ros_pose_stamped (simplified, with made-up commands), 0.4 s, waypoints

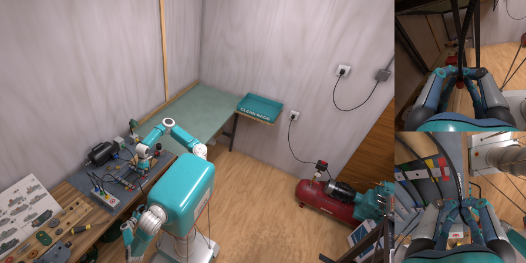R 353 -24 976, 2 10 -99, -59 81 7, 8, tips 0 -11 122, 12 0 122, 0 11 122, -11 0 121. L 342 36 632, 7 -99 -14, -82 -14 56, 14, tips 0 10 122, 10 0 122, 0 -18 124, -17 0 123. Base. Camera -421 681 2226, 35 -67 -65, -87 -49 4
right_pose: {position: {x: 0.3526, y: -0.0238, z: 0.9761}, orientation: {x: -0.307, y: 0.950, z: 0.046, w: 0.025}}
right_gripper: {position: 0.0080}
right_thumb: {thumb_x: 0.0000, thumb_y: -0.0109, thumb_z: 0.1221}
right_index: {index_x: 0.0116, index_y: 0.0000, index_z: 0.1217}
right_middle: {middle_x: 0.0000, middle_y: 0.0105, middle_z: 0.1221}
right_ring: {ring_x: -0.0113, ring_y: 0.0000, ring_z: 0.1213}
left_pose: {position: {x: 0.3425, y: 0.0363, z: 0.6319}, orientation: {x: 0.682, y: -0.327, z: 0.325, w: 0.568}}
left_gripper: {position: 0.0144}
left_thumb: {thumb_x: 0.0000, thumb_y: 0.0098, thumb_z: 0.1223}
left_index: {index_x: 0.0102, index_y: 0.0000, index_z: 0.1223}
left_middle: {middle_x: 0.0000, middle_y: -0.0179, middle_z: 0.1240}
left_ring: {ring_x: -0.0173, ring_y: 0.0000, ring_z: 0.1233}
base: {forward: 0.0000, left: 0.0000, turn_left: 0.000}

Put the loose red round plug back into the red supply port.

right_pose: {position: {x: 0.3524, y: -0.0239, z: 0.9763}, orientation: {x: -0.307, y: 0.950, z: 0.046, w: 0.025}}
right_gripper: {position: 0.0000}
right_thumb: {thumb_x: 0.0000, thumb_y: -0.0022, thumb_z: 0.1173}
right_index: {index_x: -0.0003, index_y: 0.0000, index_z: 0.1148}
right_middle: {middle_x: 0.0000, middle_y: -0.0030, middle_z: 0.1147}
right_ring: {ring_x: 0.0013, ring_y: 0.0000, ring_z: 0.1152}
left_pose: {position: {x: 0.2625, y: 0.1495, z: 0.6851}, orientation: {x: 0.698, y: -0.331, z: 0.314, w: 0.552}}
left_gripper: {position: 0.0000}
left_thumb: {thumb_x: 0.0000, thumb_y: -0.0126, thumb_z: 0.1063}
left_index: {index_x: -0.0201, index_y: 0.0000, index_z: 0.0974}
left_middle: {middle_x: 0.0000, middle_y: 0.0195, middle_z: 0.0973}
left_ring: {ring_x: 0.0182, ring_y: 0.0000, ring_z: 0.0976}
base: {forward: 0.0001, left: 0.0000, turn_left: 0.000}
